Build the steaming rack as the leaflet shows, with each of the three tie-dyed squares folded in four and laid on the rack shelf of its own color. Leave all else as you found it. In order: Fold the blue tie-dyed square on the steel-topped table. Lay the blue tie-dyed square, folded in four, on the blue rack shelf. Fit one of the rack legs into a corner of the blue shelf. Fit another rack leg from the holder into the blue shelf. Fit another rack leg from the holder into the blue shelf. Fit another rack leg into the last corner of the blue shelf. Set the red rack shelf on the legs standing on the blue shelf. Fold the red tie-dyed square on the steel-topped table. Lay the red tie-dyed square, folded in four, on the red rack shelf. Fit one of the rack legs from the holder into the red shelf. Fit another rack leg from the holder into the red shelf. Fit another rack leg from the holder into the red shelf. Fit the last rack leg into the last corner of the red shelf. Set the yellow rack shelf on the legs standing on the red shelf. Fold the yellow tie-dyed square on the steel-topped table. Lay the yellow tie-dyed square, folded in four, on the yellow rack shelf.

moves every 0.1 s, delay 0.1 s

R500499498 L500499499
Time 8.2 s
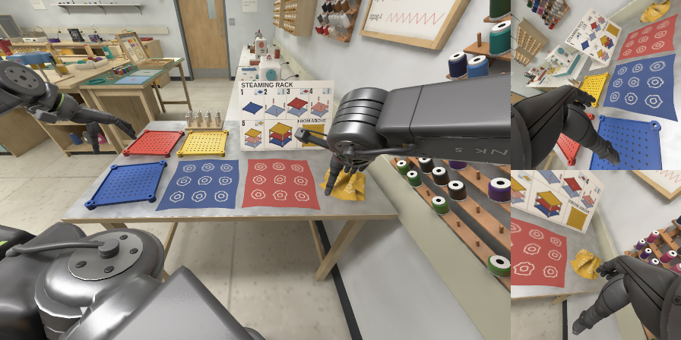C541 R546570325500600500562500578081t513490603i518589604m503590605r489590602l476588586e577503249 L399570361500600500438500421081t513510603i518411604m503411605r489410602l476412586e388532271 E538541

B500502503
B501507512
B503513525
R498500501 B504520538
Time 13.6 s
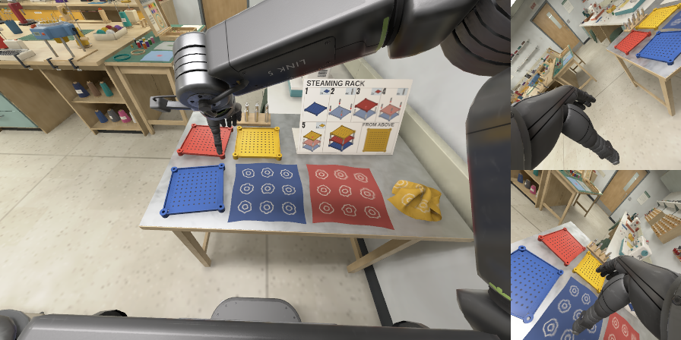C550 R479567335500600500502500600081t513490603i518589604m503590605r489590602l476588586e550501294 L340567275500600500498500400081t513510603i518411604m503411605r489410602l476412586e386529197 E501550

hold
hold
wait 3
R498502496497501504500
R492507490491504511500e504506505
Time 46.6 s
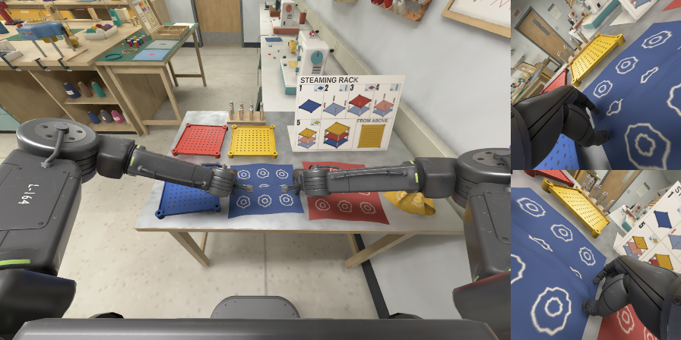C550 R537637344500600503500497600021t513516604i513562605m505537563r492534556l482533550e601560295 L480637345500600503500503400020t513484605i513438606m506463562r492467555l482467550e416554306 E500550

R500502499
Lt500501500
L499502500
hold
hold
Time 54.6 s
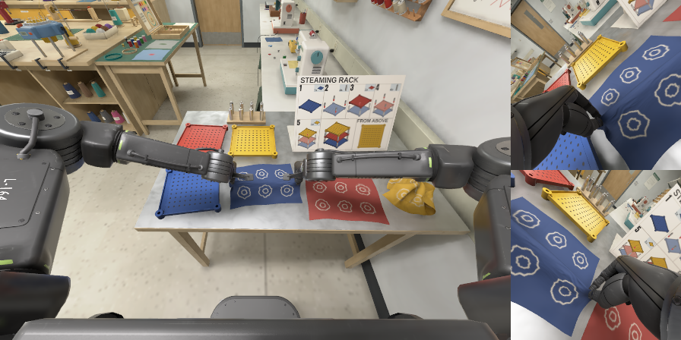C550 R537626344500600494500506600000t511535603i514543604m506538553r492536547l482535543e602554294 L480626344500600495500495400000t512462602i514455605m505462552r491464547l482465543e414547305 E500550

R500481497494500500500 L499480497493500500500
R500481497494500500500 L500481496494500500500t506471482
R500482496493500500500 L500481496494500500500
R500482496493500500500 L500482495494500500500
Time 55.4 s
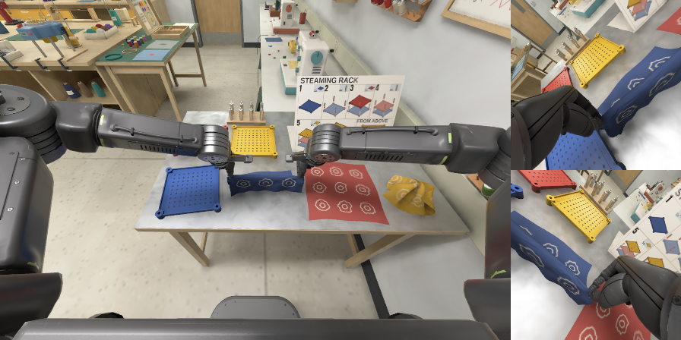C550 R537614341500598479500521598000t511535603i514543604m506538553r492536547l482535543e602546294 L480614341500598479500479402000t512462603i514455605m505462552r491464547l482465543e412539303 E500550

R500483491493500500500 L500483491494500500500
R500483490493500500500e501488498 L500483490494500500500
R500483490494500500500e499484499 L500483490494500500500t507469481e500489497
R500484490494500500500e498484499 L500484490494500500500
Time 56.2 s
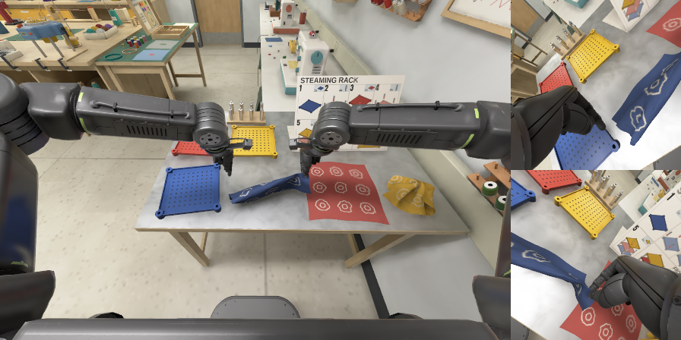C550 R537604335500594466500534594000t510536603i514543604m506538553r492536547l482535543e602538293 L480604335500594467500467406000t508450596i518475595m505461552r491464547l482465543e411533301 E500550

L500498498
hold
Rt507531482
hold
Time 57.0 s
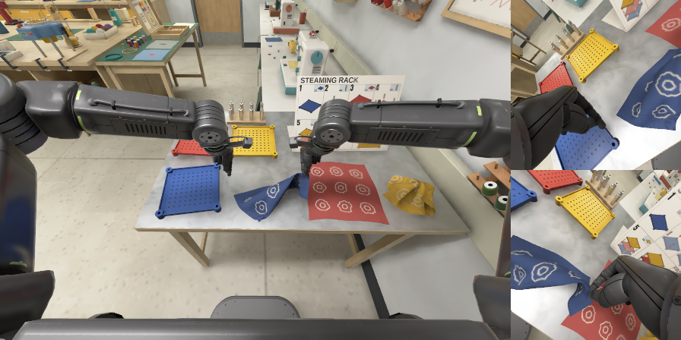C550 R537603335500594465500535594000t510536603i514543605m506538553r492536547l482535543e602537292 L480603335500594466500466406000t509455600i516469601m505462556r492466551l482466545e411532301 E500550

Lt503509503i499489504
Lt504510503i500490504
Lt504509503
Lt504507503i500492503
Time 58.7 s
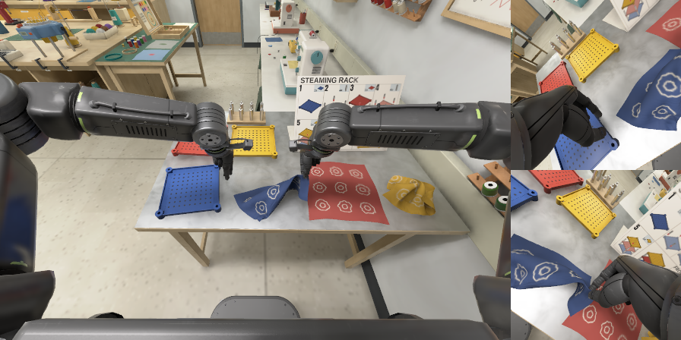C550 R536605333500595467500533595000t510535604i514544605m506538553r492536547l482535543e603538292 L480605334501595468501468405016t510481603i515441607m505463562r492467555l482467550e411533301 E500550

R498515485505500500500t504514495i502485494 L503511496506497500500t501502500i498498499
R498516485505500500500t504513495i503486494 L503513496506496501500
R497517485505500500500t503513495 L504513496506496501500t501500500
R496518486505500500500t503513495i501487494 L504513497506496501500t501500501i499500499
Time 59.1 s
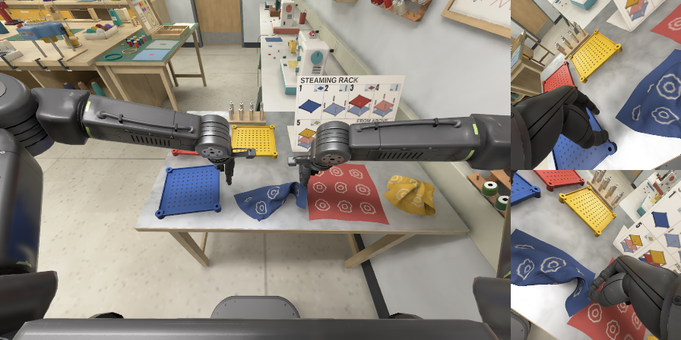C550 R536610329500596472500528596000t510534604i514543605m506538553r492536547l482535543e604540292 L481608334501596474505474404019t511482604i513439606m505463562r492467555l482467550e412534302 E500550

R496518487505500500500i502487495 L503513497507497500500
R495518489505500500500t504512496i502488495 L503514498507497500500
R495518489505500500500 L503514497506496500500
R494519490505500500500e495510505 L503514498506495501500e509506506
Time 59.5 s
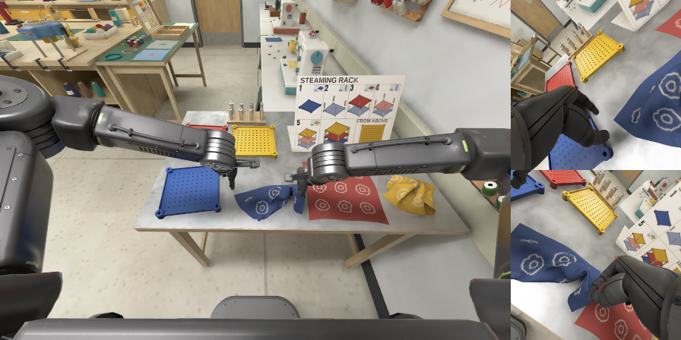C550 R534616325500598478500522598000t510534604i514543605m506538553r492536547l482535543e604544292 L482613333502598481509481402019t512482604i513439605m505463562r492467555l482467550e414536304 E500550

R494519490505500501500 L503514498506495501500e511506506
R494519492505500501500 L504515498506495501500e514506507
R494519491504500500500 L504515498506495501500e515505507
R494519492505500500500 L503516498506495501500e516504507
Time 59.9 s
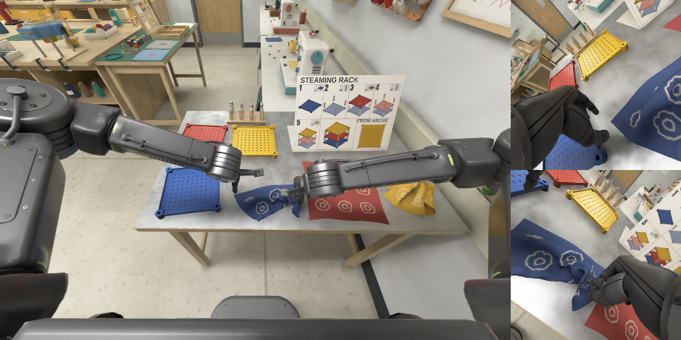C550 R533623323500599483500517599000t510534604i514544605m506538553r492536547l482535543e603547294 L484618333502599488515488402019t512482605i513439605m505463562r492467555l482467550e418539306 E500550

R494520492505500500500 L503516499506495501500e517503507
R495519493505500500500 L503515499506495501500e517505507
R495518493504500500500 L503514499505495501500
R496515494503500500500 L503511499504496500500
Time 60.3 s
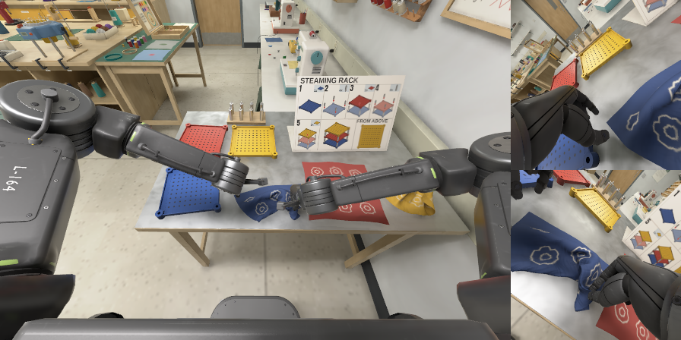C550 R531630321500599489500511599000t510534604i514543605m506538553r492536547l482535543e600553296 L485624333501600495521495402019t512482605i513439605m505463562r492467555l482467550e423540308 E500550

R497511496502500500500 L502508499503498500500e511502503
R498506497 L501505499502499500500e509498502
L500502499
hold
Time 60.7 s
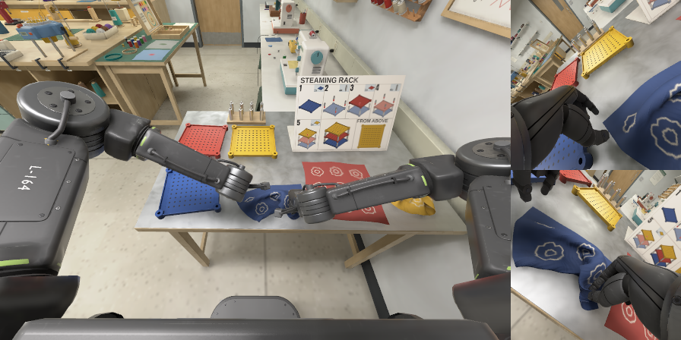C550 R530634320500600491500509600000t510534604i514543605m506538553r492536547l482535543e599556296 L486627334501600498524498403019t512482605i513439605m505463562r492467555l482467550e427541309 E500550

hold
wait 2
Rt503508497i501492497m500500501r500500501l500500501
Rt503497499i500504499m500499504r499500503l500500502
Rt503487500i499514500m500499507r500498507l501498506
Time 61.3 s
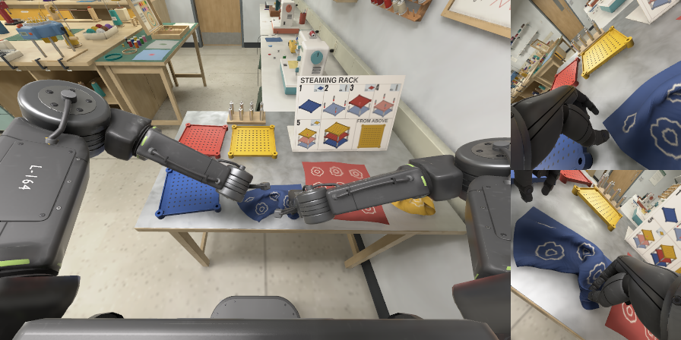C550 R530634319500600491500509600000t510534604i514544605m506538553r492536548l482535543e599556297 L485627334501600498524498403019t512482605i513439605m505463562r492467555l482467550e427541310 E500550

Rt503485500i499517500m499500506r500499504l500499504
Rt501486501i499515501m499500506
Rt500493500i499507500m500499503r500500502l500500501
Rt500498500m500500501l500500501
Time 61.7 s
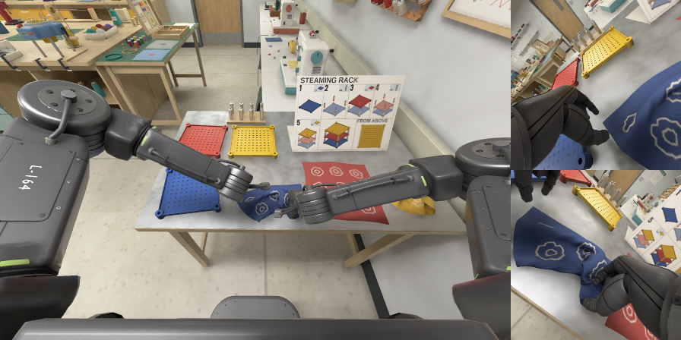C550 R530634319500600491500509600017t513519604i513560605m505537561r492535553l482534548e599556297 L485627334501600498524498403019t512482605i513439605m505463562r492467555l482467550e427541310 E500550

Rm500500501
Rr500500501l500500501
hold
Ri500499500
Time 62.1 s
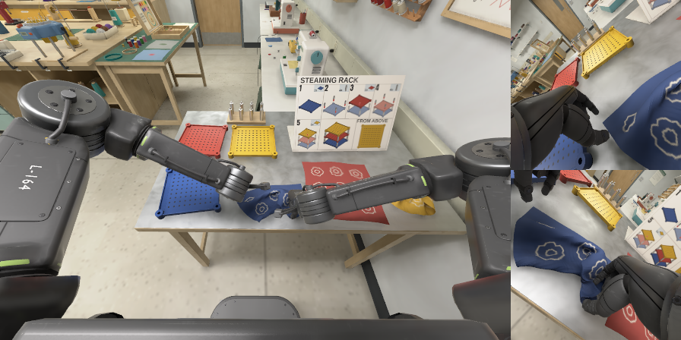C550 R530634319500600491500509600018t513518604i513561605m505537563r492534555l482533549e599556297 L485627334501600498524498403019t512482605i513439605m505463562r492467555l482467550e427541310 E500550

Rl501500501
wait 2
R500498500501501500500
R500495502
R500491505
R501487508501500500500
R503483511
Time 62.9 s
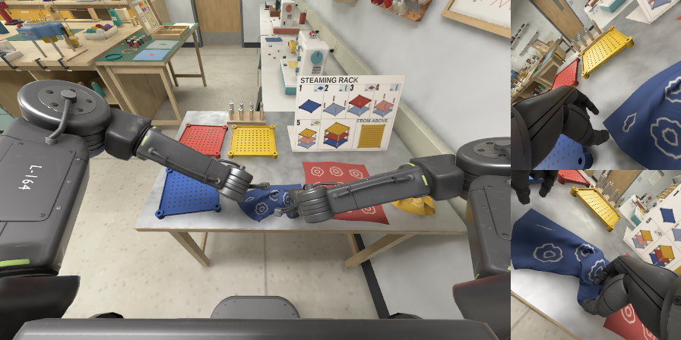C550 R530633320500600492500508600018t513518604i513561605m505537563r492534555l482533550e599556296 L485627334501600498524498403019t512482605i513439605m505463562r492467555l482467550e427541310 E500550

R505481513502500500500
R507481515
R507483516502500500500e506487496
R508486517e504488496
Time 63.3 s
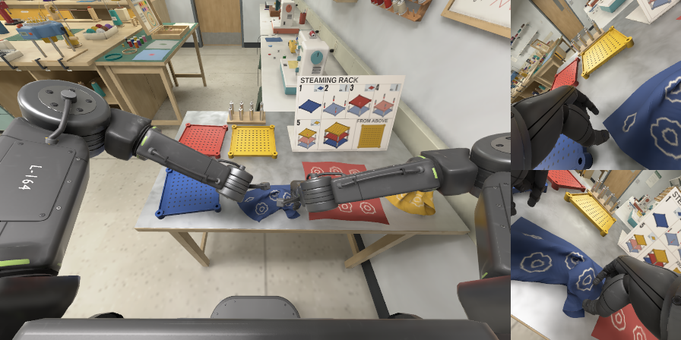C550 R531627325500600493500507600018t513518604i513561605m505537563r492534555l482533550e601552295 L485627334501600498524498403019t512482605i513439605m505463562r492467555l482467550e427541310 E500550

R507491517502500499500
R508495518
R508498518502500500500
R508499519502500500500
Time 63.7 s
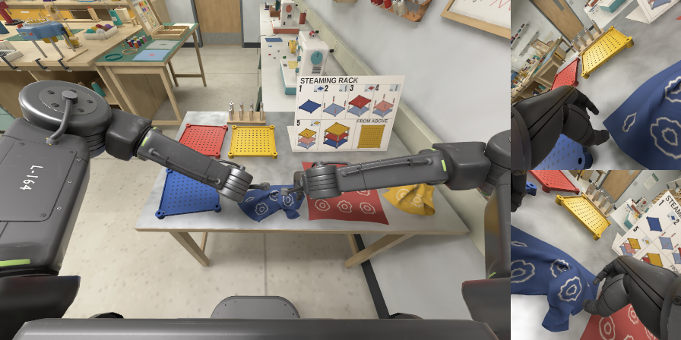C550 R534624331500600495500505600018t513518604i513561605m505537563r492534555l482533550e602549294 L485627334501600498524498403019t512482605i513439605m505463562r492467555l482467550e427541310 E500550

R508501520502500500500
R507503520502500500500
R507504519502500500500
R506504515502500500500
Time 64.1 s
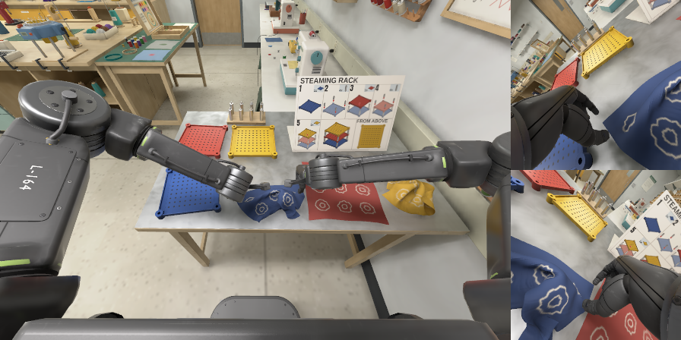C550 R537624338500600497500503600018t513518604i513561605m505537563r492534555l482533550e603549293 L485627334501600498524498403019t512482605i513439605m505463562r492467555l482467550e427541310 E500550

R504504511
R503503506e497498502
Re498497502
hold
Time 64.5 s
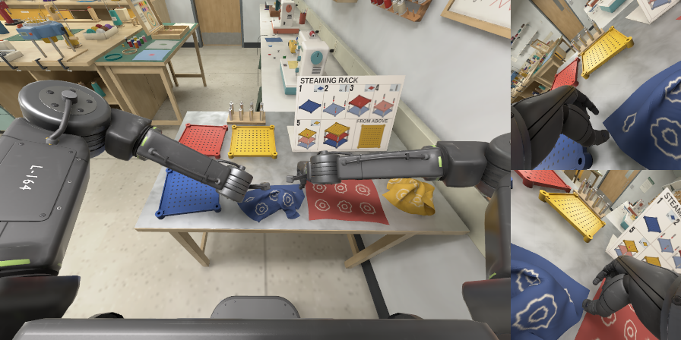C550 R539626343500600498500502600018t513518604i513561605m505537563r492534555l482533550e603550293 L485627334501600498524498403019t512482605i513439605m505463562r492467555l482467550e427541310 E500550

hold
hold
R499501500 L500501499
R499504500 L500503499
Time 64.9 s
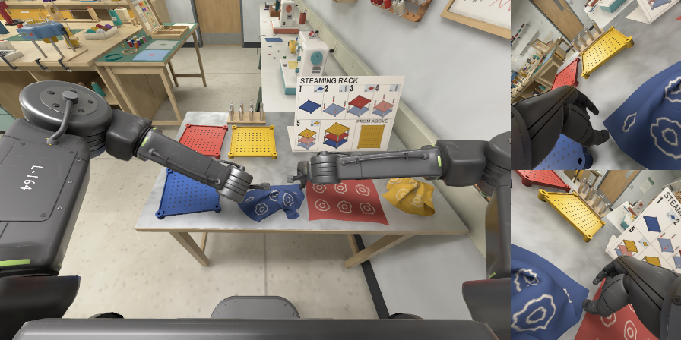C550 R539626343500600498500502600018t513518604i513561605m505537563r492534555l482533550e603550294 L485627334501600498524498403019t512482605i513439605m505463562r492467555l482467550e427541310 E500550

R500508500 L500507499
R500512500 L500511499
R501515500 L500513498
R501516500 L500515498
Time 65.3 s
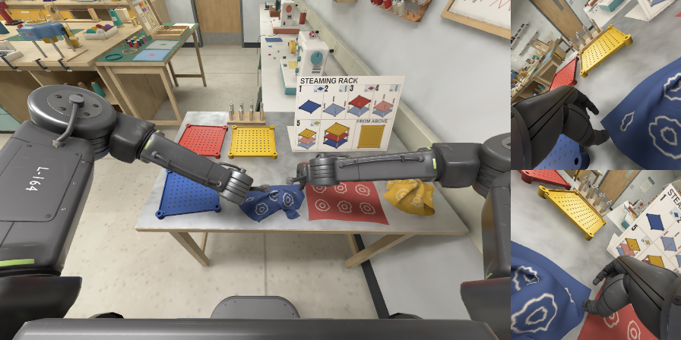C550 R539629344500600498500502600018t513518604i513561605m505537563r492534555l482533550e602551294 L486630334501600498524498403019t512482605i513439605m505463562r492467555l482467550e428543310 E500550

R501516500 L500514498501499500500
R500515500 L500513499
R500512500 L500510499
R501508500 L500507499
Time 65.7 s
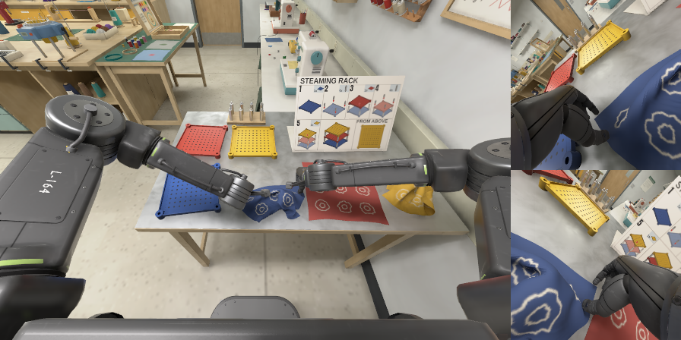C550 R539635344500600498500502600018t513518604i513561605m505537563r492534555l482533550e601555295 L486635333501600499525498403019t512482605i513439605m505463562r492467555l482467550e429547311 E500550

hold
R500501499
L499500499
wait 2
R499500499 L500500499
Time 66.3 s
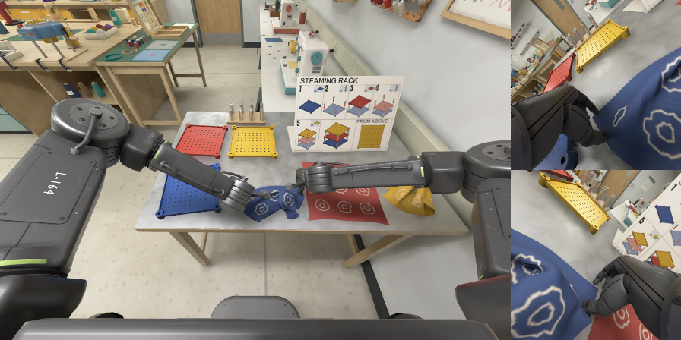C550 R540637344500600498500502600018t513518604i513561605m505537563r492534555l482533550e601556295 L486637333501600499525499403019t512482605i513439605m505463562r492467555l482467550e429549311 E500550

R499501499 L500501499
R500502499
R500502499 L499502499
R500502499 L499502499
L499502499
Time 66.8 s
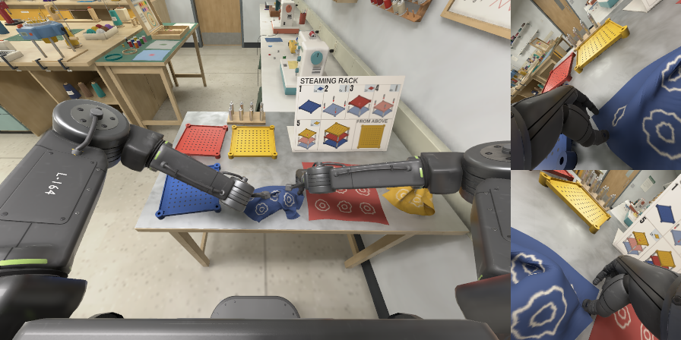C550 R540637344500600498500502600018t513518604i513561605m505537563r492534555l482533550e601557295 L486637333501600499525499403019t512482605i513439605m505463562r492467555l482467550e430549311 E500550

R499502499 L500502499
hold
hold
Lt501499500i500501501
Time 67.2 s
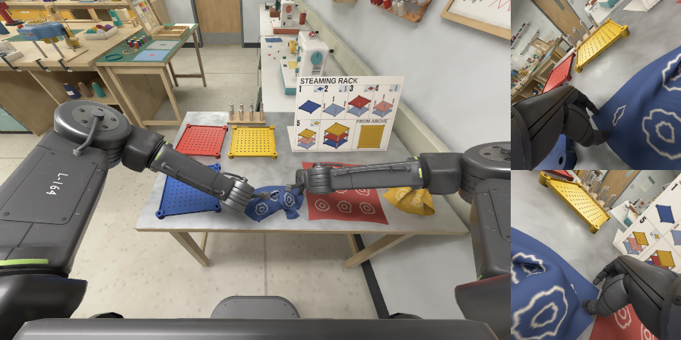C550 R540637344500600499501501600018t513518604i512560605m505537563r492534555l482533550e601557295 L486637334501600499525499403019t512482605i513439605m505463562r492467555l482467550e430549311 E500550

L499502499
R500502499
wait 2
Rt500504500i500496500 Lt500495500i500507500
hold
Rt500504500 Lt500495500i500508500
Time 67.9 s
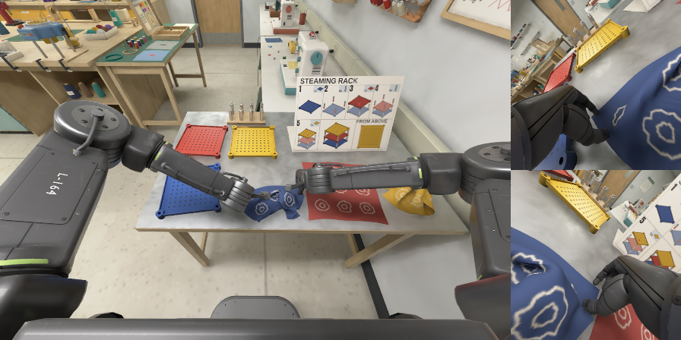C550 R540637345500600499500501600016t513520604i512560605m505537563r492534555l482533550e601557295 L486637334501600500525499403015t513480605i512441606m505463562r492467555l482467550e430549311 E500550

Rt500503500i500495500 L500502499t500496500i501509499
Rt499503500 L500502498t500496500i501509499
Rt500503500 Lt500496500i501509499
R500502498t500503500i501494500 Lt500496500
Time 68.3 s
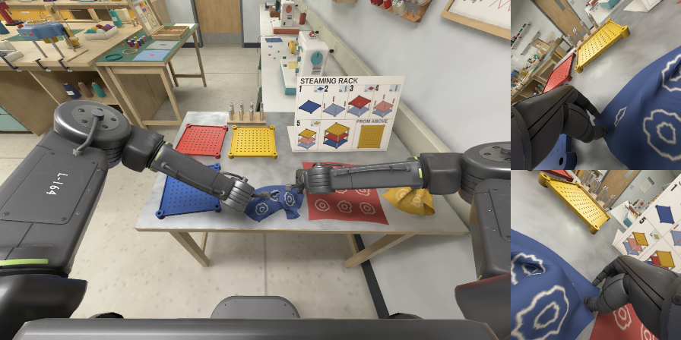C550 R540637345500600499500501600012t513524604i512559606m505537563r492534555l482533550e601557295 L486637334501600499525499403006t513474605i513450606m505463562r492467555l482467550e430549311 E500550

Rt500503501i501493500 Lt500495500i501505500
R500502498t500503500 Lt500495500i501506500
R500502498t500504500i501491499 Lt500494500i501506499
Rt500505500i501490499 Lt499494499i501508498
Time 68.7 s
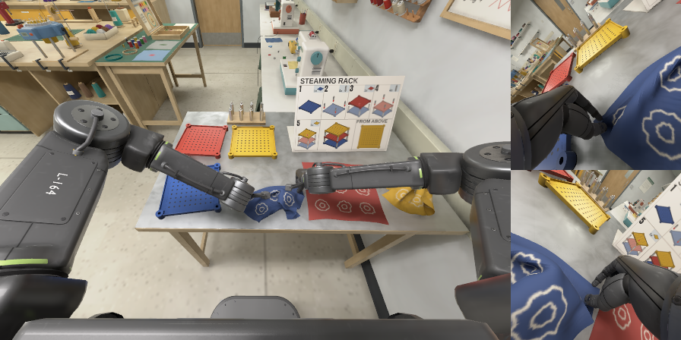C550 R540637345500600499500501600007t513527605i512556606m505537563r492534555l482533550e601557295 L486637334501600499525499403000t513470605i514453606m505463562r492467555l482467550e430549311 E500550

Ri501491499 L499501499t499494499i501506498
Rt500504500i501493500 Lt500494500
Rt500505500i501493500 Lt500497499i501503499
Rt500505500i501492499 L499502499t500493497i501508497m500500499r500500499
